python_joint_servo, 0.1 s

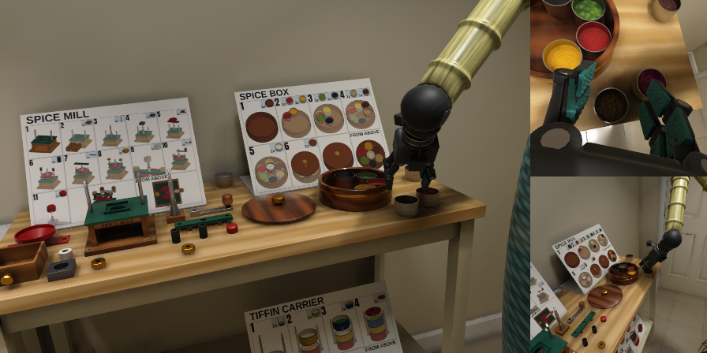R joints 147 34 27 142 72 69 140, 564 -274 85, 44 -42 -79, -70 -71 -1, 66. Torso joints 586. Camera -13 548 426, 77 -56 -31, -61 -79 -7
arm.servo_j([2.560, 0.600, 0.480, 2.483, 1.258, 1.204, 2.438])
arm.gripper.move(0.066)
torso.move(0.586)

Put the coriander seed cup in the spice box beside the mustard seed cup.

arm.servo_j([2.552, 0.601, 0.477, 2.483, 1.249, 1.203, 2.444])
